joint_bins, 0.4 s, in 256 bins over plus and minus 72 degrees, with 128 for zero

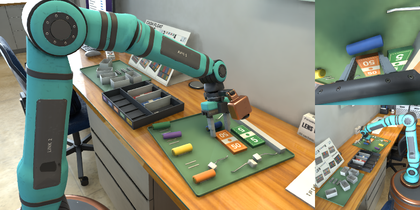R joints -9 9 109 -26 67 108, 702 8 21, 1 -41 -91, 100 4 0, 57. Camera 198 -577 561, 34 80 -50, 92 -39 0

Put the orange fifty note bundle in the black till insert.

126 121 124 131 134 115 110
